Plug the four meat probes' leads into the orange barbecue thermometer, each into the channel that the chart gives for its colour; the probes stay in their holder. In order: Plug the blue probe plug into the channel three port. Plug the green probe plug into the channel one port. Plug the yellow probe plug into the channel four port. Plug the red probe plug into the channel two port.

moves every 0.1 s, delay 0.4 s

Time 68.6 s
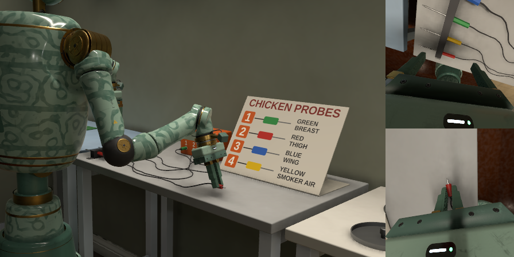C511 R523611608527594480440500420012e452578576 L419583723500600500579500439110e354517753

R489496550500482500500e509500517
R488497552501482500500e509500521
R488498553501482500500e509500523
R488498553501482500500e510499524
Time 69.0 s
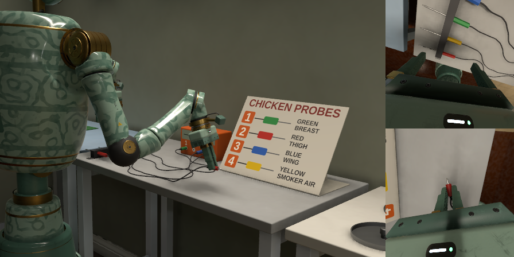C511 R519602622531594485458499409012e455580585 L419583723500600500579500439110e354517753

R488498552501482500500e511498524
R488499552501482500500e511497525
R487499551501482501500e511495525
R487499551501482501500
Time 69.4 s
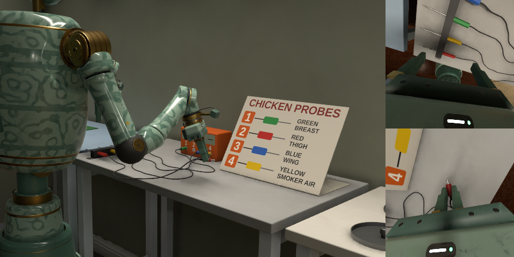C511 R514601645534594494484499401012e458580594 L418583723500600500579500439110e354517753

R487499552501483500500
R487500552501483500500
R487500553501483500500
R487500552501483500500
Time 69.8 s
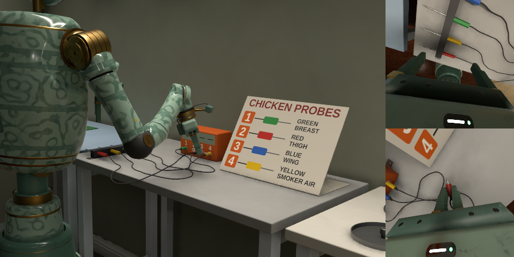C511 R508601667533594503511499401012e463578606 L418583723500600500579500439110e354517753

R487501552501482500500
R487501552501482500500
R489502545501482500500
R492505537501483500500
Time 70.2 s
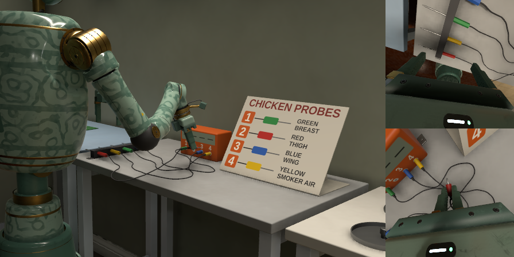C511 R502601690531594511536499407012e466575619 L418583723500600500579500439110e354517753

R496514532501487500500
R500522528501493501500
R503523520501496500500
R505519510501497500500
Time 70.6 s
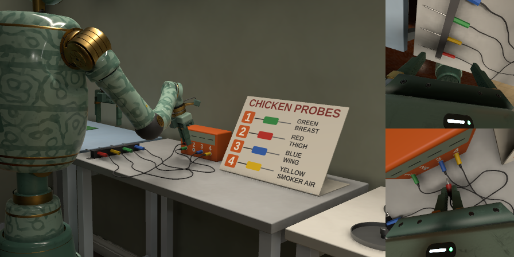C511 R497602711527594519559499420012e468569633 L418583723500600500579500439110e354517753

R503510503
R501503500
hold
hold
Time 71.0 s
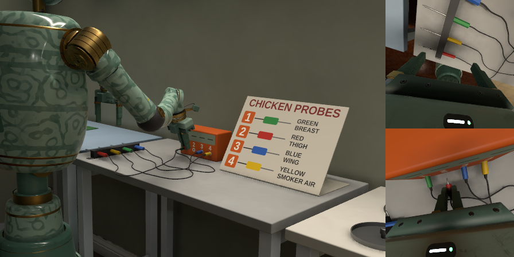C511 R496610723524595522570499428012e468564641 L418583723500600500579500439110e354517753

R502500502
R504500504
R506499506
R507499506500500500500
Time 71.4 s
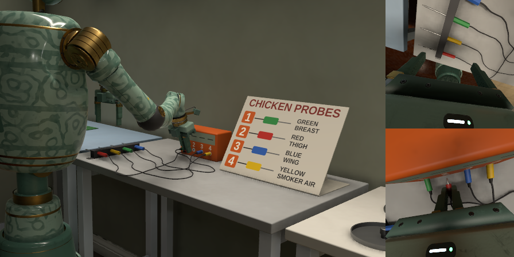C511 R497613724523594523571500429012e468564641 L418583723500600500579500439110e354517753

R504499504
R503500502500500500500
hold
hold
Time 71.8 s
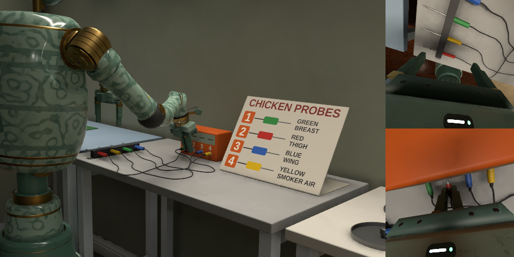C511 R499613726523594523571500429012e468562643 L418583723500600500579500439110e354517753

R503500502
R505500505
R507500507
R508499508
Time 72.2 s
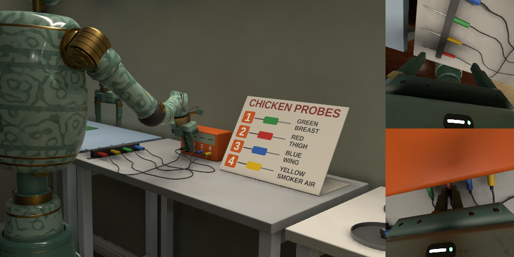C511 R500613727523595523571500430012e469561645 L418583723500600500579500439110e354517753

R508499507
hold
R502499502
R499499499
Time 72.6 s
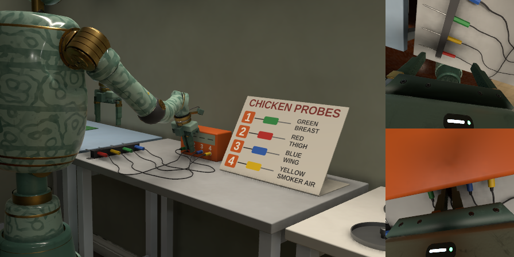C511 R501613728522595522571500429012e469559647 L418583723500600500579500439110e354517753

hold
hold
hold
hold
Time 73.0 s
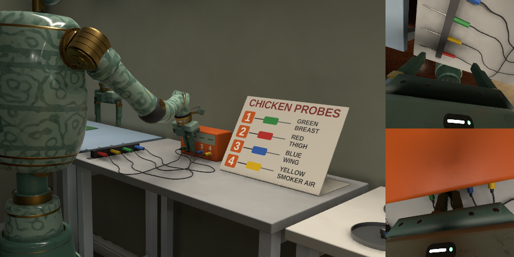C511 R501613728522595522571500429012e469559648 L418583723500600500579500439110e354517753

R499499499501500500516
hold
hold
hold
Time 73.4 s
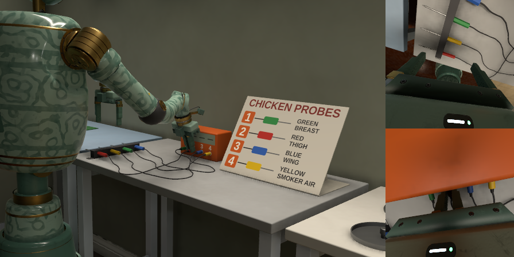C511 R501613728523595523571500429012e469560647 L419583723500600500579500439110e354517754

R500498500
R499490499
R497481497
R493470493e505501494
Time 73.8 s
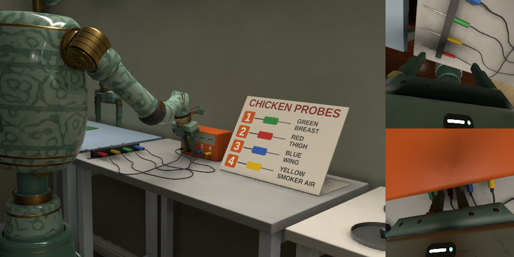C511 R501613728523595523571500429028e469560646 L418583723500600500579500439110e354517753

R489462489499500500540
R485460484499500500540
R480463481499500500540
R477466478500500500520
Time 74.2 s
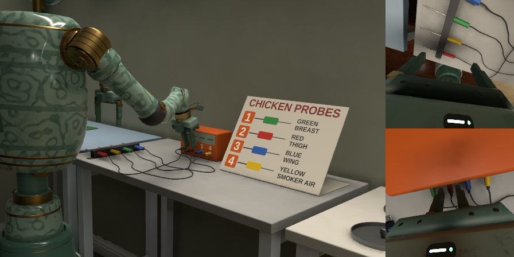C511 R500607727523594524571501429028e469561645 L418583723500600500579500439110e354517753

R477471478
R482479482
R488486488
R494493494
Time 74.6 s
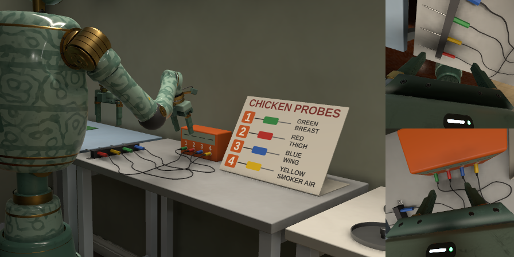C511 R493590720523594524571500430080e469563641 L418583723500600500579500439110e354517753

hold
hold
hold
hold
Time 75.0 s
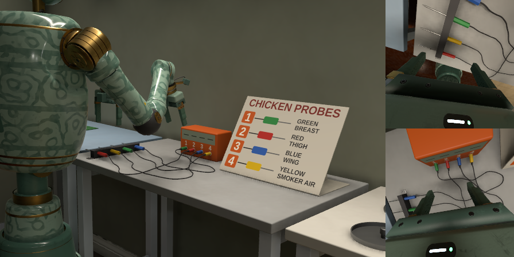C511 R486582713523594524571501430080e465567639 L418583723500600500579500439110e354517753

hold
hold
hold
hold
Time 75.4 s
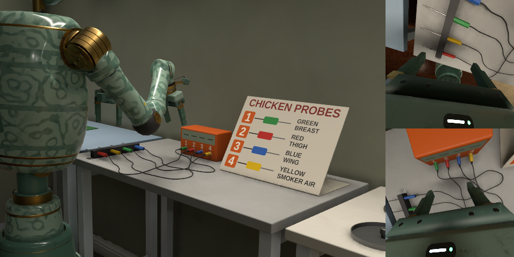C511 R486582713523594524571500429080e465568640 L418583723500600500579500439110e354517753

hold
hold
hold
hold
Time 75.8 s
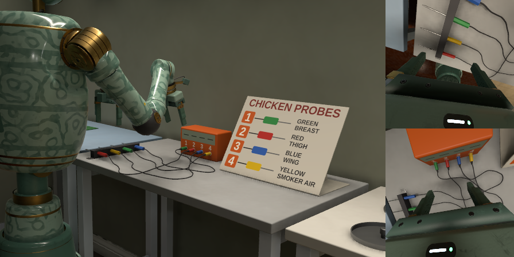C511 R486582713523594523571500429080e465567640 L418583723500600500579500439110e354517753

hold
hold
hold
hold
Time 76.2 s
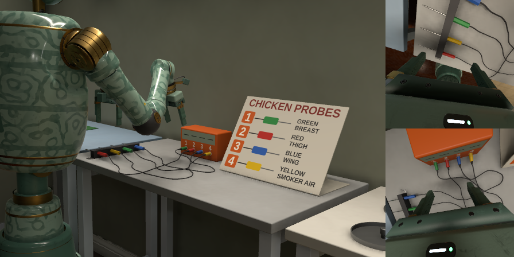C511 R486582713523594523571500429080e465567640 L418583723500600500579500439110e354517753

done
